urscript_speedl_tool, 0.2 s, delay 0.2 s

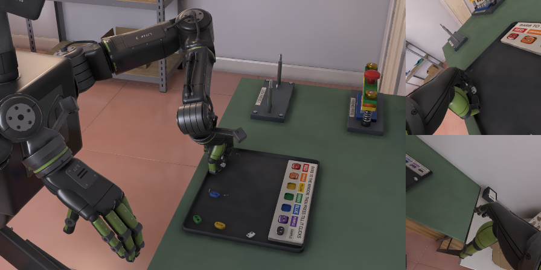R -153 578 657, 0 100 0, 94 0 -33, 96, tips 15 -12 123, 21 106 124, 4 106 125, -13 107 122, -28 104 102. L 47 787 1149, 1 100 3, -46 3 -89, 12, tips 18 -28 107, 17 -66 108, 6 -43 74, -10 -40 66, -21 -39 59. Base. Camera 789, 0 52 86, 100 0 0

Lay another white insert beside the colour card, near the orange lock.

speedl(in_tool([0.000, 0.000, 0.000, 0.00, 0.00, 0.00]), a=5) # right
rq_move(0) # right
set_thumb([0.000, 0.000, 0.000]) # right
set_index([0.000, 0.000, 0.000]) # right
set_middle([0.000, 0.000, 0.000]) # right
set_ring([0.000, 0.000, 0.000]) # right
set_little([0.000, 0.000, 0.000]) # right
speedl(in_tool([-0.002, -0.009, 0.003, 0.00, 0.00, 0.00]), a=5) # left
rq_move(224) # left
set_thumb([0.000, 0.000, 0.000]) # left
set_index([0.000, 0.000, 0.000]) # left
set_middle([0.000, 0.000, 0.000]) # left
set_ring([0.000, 0.000, 0.000]) # left
set_little([0.000, 0.000, 0.000]) # left
set_base([0.000, 0.000, 0.00])
